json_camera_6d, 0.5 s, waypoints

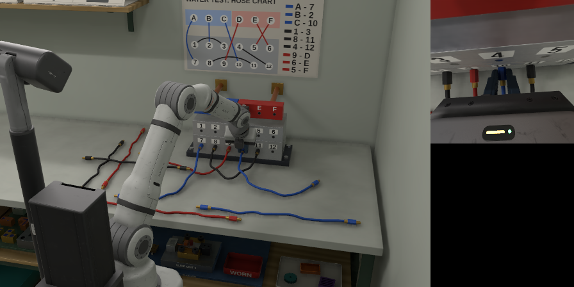R 106 23 1842, 13 54 83, 97 9 -21, 16. Base. Camera 1739, -1 -90 -44
{"arm": {"position": [0.106, 0.023, 1.842], "rotation": [0.187, -0.839, 0.511, 0.974, 0.088, -0.211], "gripper": 0.016}, "base": [0.000, 0.000, 0.000]}

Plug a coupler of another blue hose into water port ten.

{"arm": {"position": [0.106, 0.024, 1.840], "rotation": [0.190, -0.835, 0.516, 0.973, 0.091, -0.211], "gripper": 0.035}, "base": [0.000, 0.000, 0.000]}
